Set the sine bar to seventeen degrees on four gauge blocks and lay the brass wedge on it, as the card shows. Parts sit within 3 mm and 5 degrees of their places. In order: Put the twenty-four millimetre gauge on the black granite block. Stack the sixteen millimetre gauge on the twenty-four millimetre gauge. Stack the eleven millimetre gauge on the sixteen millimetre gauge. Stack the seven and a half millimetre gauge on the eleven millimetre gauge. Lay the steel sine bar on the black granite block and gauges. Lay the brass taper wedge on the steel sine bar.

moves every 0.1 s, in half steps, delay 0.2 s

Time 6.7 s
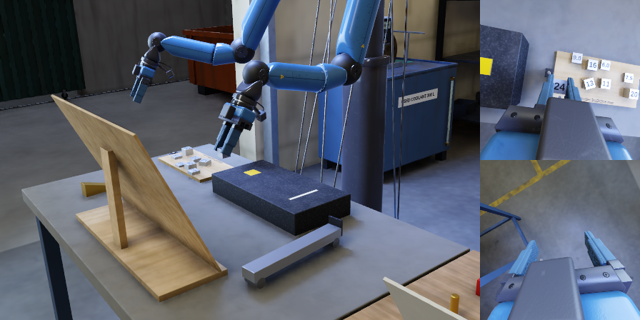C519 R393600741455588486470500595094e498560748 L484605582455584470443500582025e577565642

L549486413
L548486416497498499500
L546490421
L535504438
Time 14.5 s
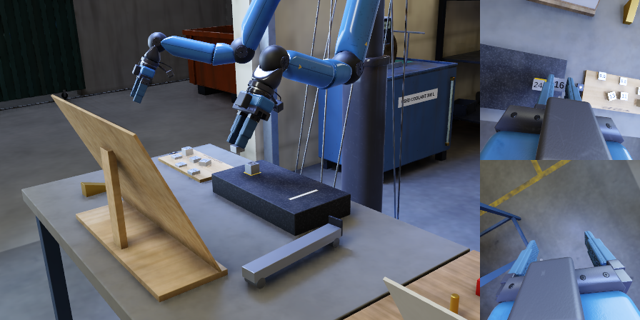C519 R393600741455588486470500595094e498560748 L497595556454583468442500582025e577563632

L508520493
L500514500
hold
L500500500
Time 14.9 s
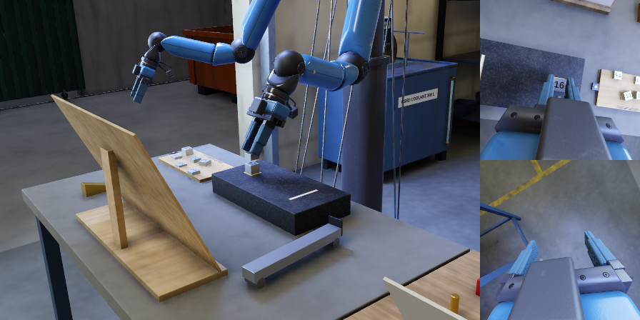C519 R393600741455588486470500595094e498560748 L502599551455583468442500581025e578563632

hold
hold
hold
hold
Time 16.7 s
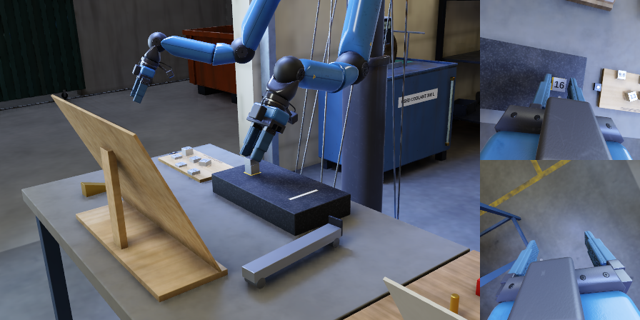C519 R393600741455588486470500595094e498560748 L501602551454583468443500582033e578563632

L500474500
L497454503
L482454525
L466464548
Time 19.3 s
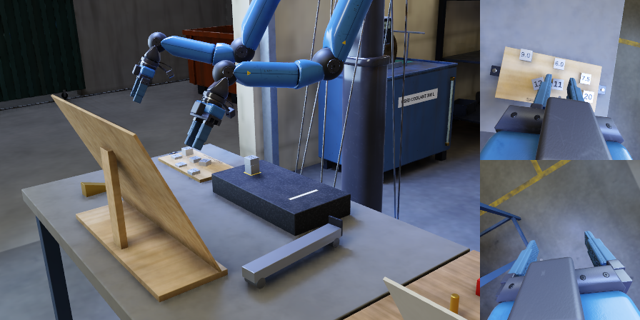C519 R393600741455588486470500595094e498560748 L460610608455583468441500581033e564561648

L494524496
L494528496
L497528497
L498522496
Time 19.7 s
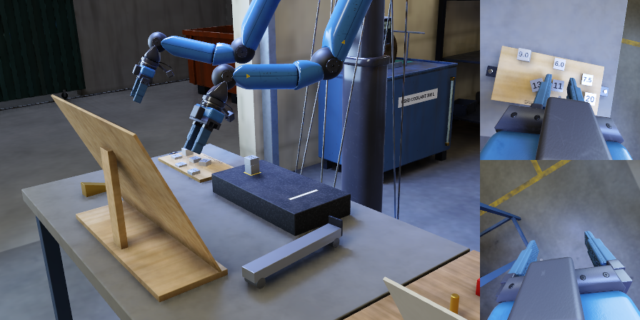C519 R393600741455588486470500595094e498560748 L459615607455583468441500581033e562561647

L499514498
L500506500
hold
hold
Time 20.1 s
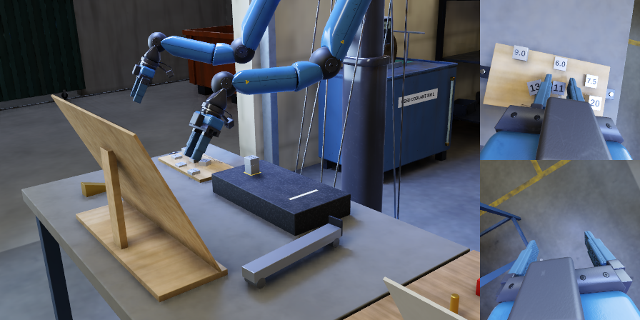C519 R393600741455588486470500595094e498560748 L459618607455583468441500581033e562561647

L500498500500498500467
hold
L500500500
hold
hold
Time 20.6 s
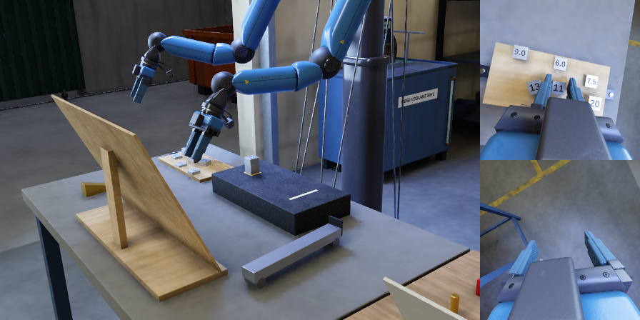C519 R393600741455588486470500595094e498560748 L459618607456583467440500580031e562560647

hold
L500486500
L500464500
L508444493
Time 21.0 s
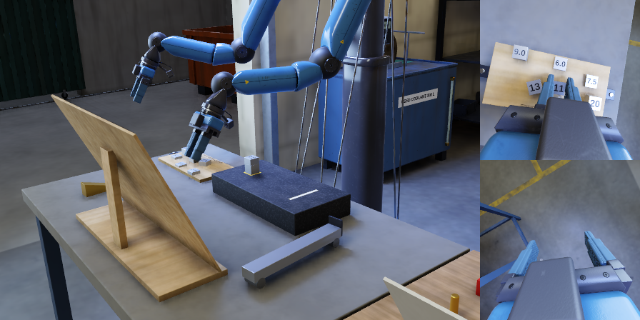C519 R393600741455588486470500595094e498560748 L459617607456583467440500580025e562560647

L520432475
L535440453
L552460431499502498500
L562474419
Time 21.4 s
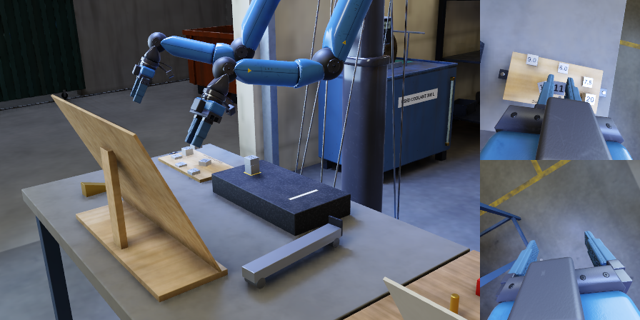C519 R393600741455588486470500595094e498560748 L463604601456583467440500580025e565562646

L563476416
L563478416
L561476417
L561476417
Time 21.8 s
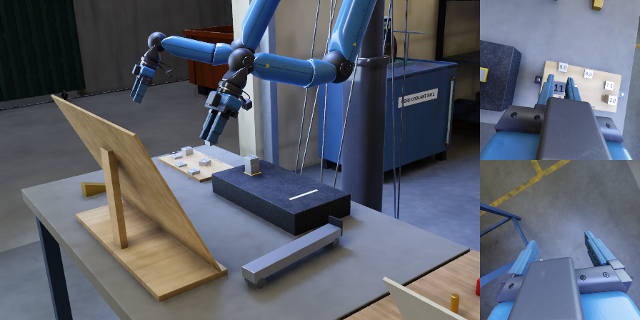C519 R393600741455588486470500595094e498560748 L476599583456584468441500581025e571563641

L563476416
L563478416500502500500
L563476416
L556486425
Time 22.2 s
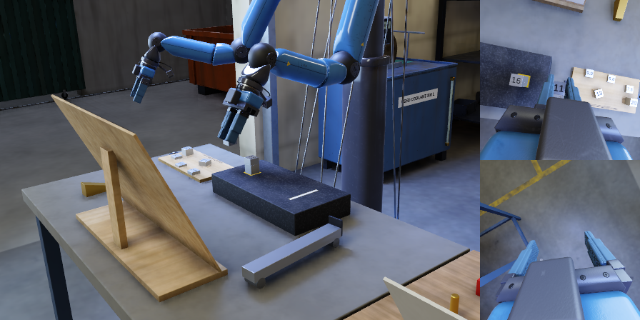C519 R393600741455588486470500595094e498560748 L490594565455584468442500581025e574563635

L545502441
L530516462
L513518484
L503514497
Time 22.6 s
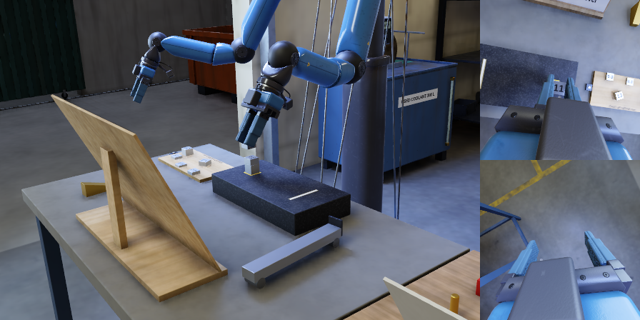C519 R393600741455588486470500595094e498560748 L500594551455584469442500582025e576562630

L500510500
hold
hold
hold
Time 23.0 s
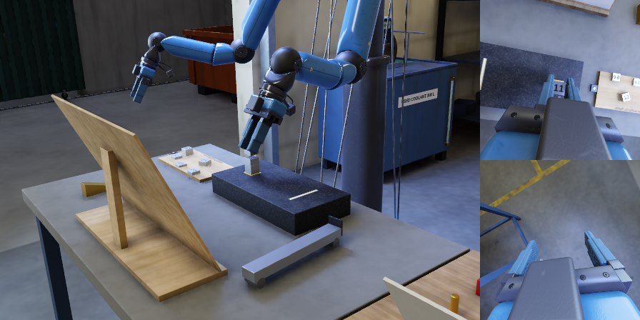C519 R393600741455588486470500595094e498560748 L500596550455584468442500581025e576562630

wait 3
L501508502
L501514502
L500510500
hold
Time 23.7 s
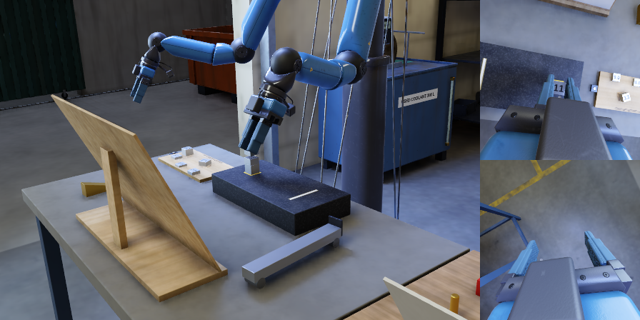C519 R393600741455588486470500595094e498560748 L500598551455584468442500581025e577562630

L500500500
hold
L500500500500500500517
hold
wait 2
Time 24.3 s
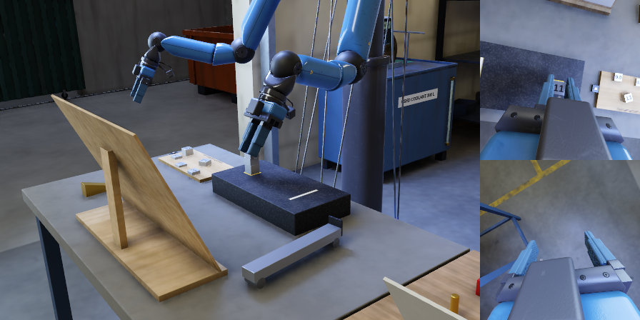C519 R393600741455588486470500595094e498560748 L500598551455584468442500581025e577562630

hold
hold
L501494502
L501474502
L498456505
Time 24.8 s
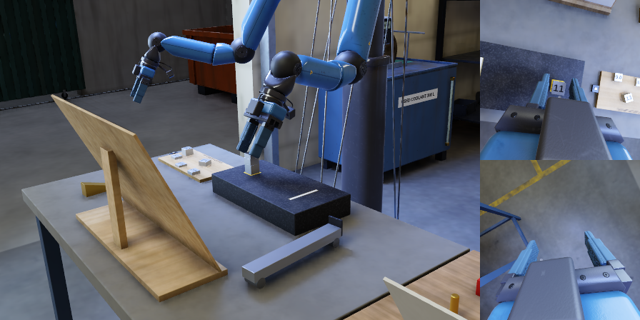C519 R393600741455588486470500595094e498560748 L500598551455584468442500581042e577562630

L476458527
L455474553
L441496573
L435512580
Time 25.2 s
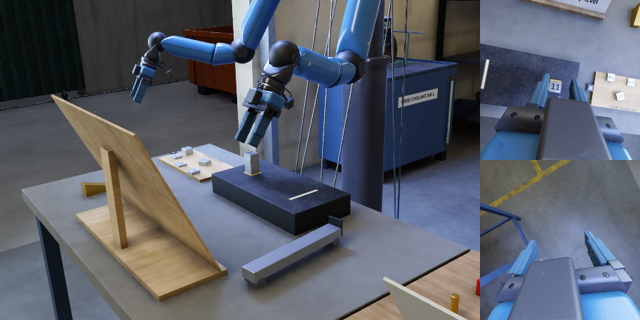C519 R393600741455588486470500595094e498560748 L497591555455584468442500581042e574562631

L432518583
L432520583501500502500
L434520581
L434520581
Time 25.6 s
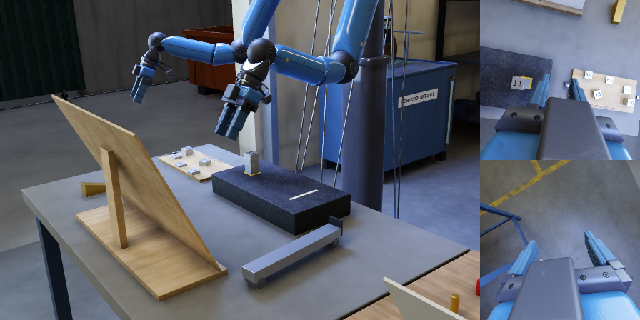C519 R393600741455588486470500595094e498560748 L482593573455584468442500581042e571562638

L432520583
L432520583498500501500
L431520584
L432520583
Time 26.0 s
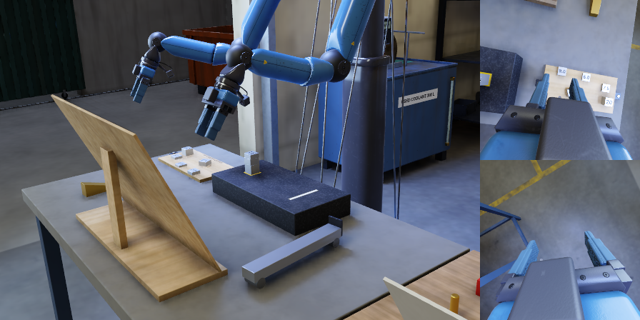C519 R393600741455588486470500595094e499560748 L468598591455583468442500581042e565561643

L434518581
L435520580
L447528567
L461534548
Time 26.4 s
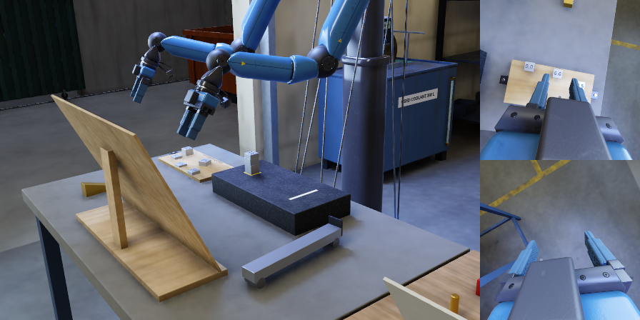C519 R393600741455588486470500595094e498560748 L453602609455583467441501581042e555557648

L480530525
L495524509
L500514500501500502500
hold
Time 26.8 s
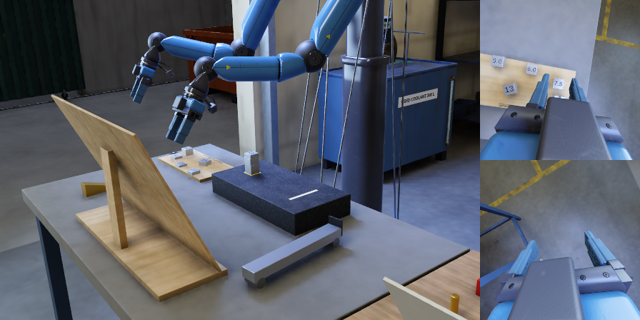C519 R393601741455588486470500595094e498560748 L446609618455583467441501581042e551555650

L502500499
hold
L500500500
hold
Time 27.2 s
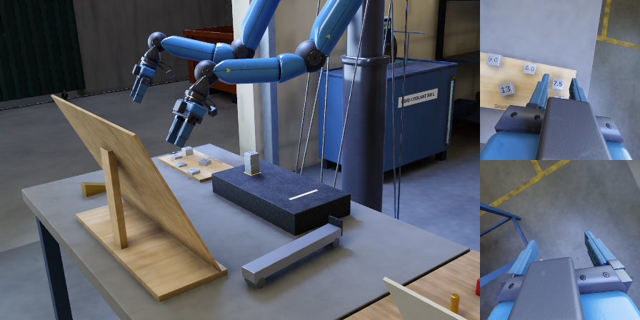C519 R393600741455588486470500595094e498560748 L446611618454583467441500581042e551555650

hold
hold
L499512498500502500500
L497524497
L497530497
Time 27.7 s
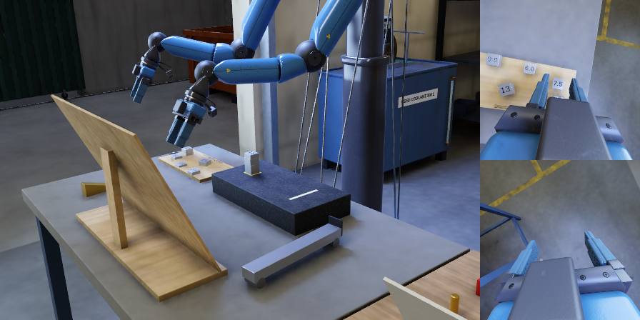C519 R393600741455588486470500595094e498560748 L445611618454583467442500581042e551555650

L497528497
L497522499
L497514499
L500506500
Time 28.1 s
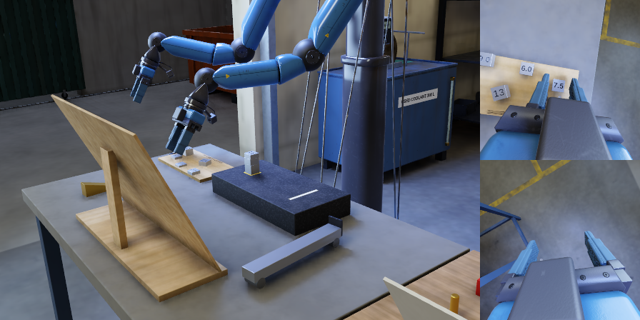C519 R393600741455588486470500595094e498560748 L445617617454583468442500582042e549554649

hold
hold
L500500500
hold
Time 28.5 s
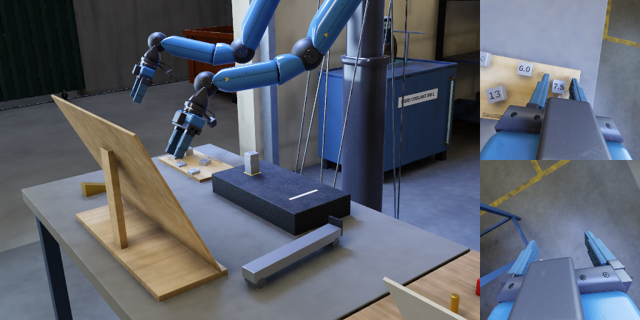C519 R393600741455588486470500595094e498560748 L445619617454583468442500582042e549553649

L500500500500500500460
L500498500500500500460
L500498500500500500460
hold
L501500502500500500469
hold
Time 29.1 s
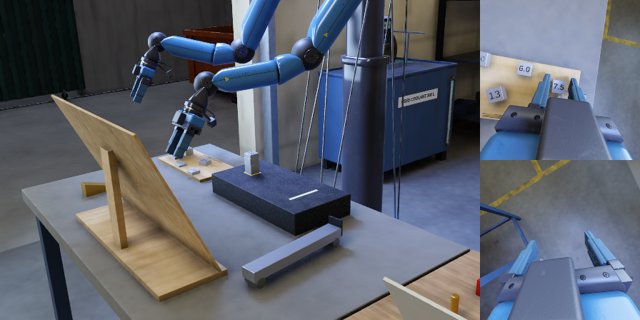C519 R393600741455588486470500595094e498560748 L444619617454583468442500582026e548553649

L500496500
L502478499
L503456497
L512438487
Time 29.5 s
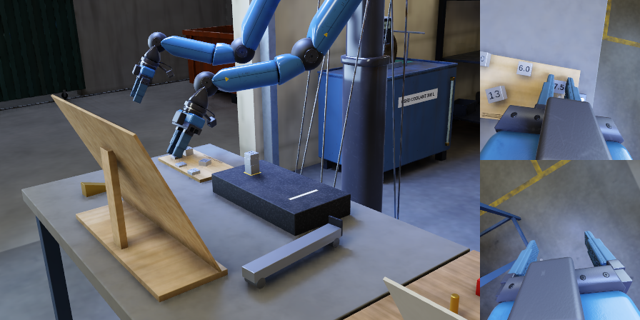C519 R393600741455588486470500595094e498560748 L444618617454583468442500582025e549554649

L524434473
L542450450
L558470431
L566480424
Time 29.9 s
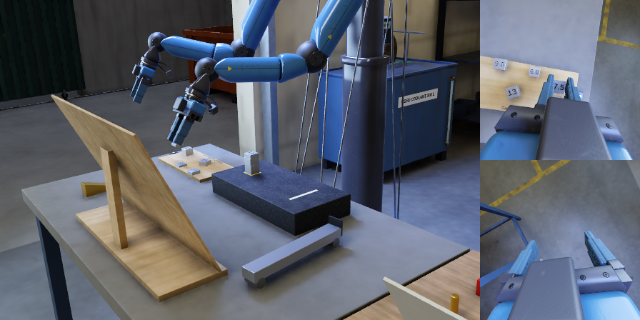C519 R393600741455588486470500595094e498560748 L448605613454583468442500582025e555557648

L567480421
L565480422
L564480424
L564478424
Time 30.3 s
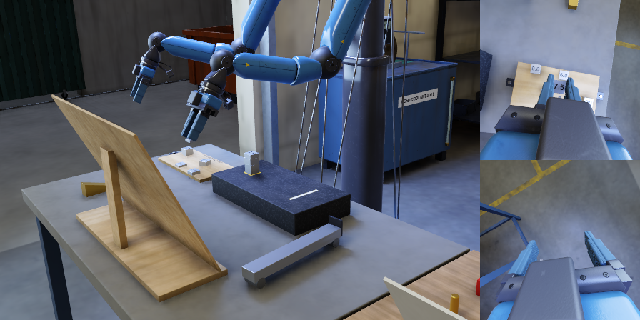C519 R393600741455588486470500595094e498560748 L462600596454583468442500582025e564561643

L566480424
L564480424
L567480425
L566478424
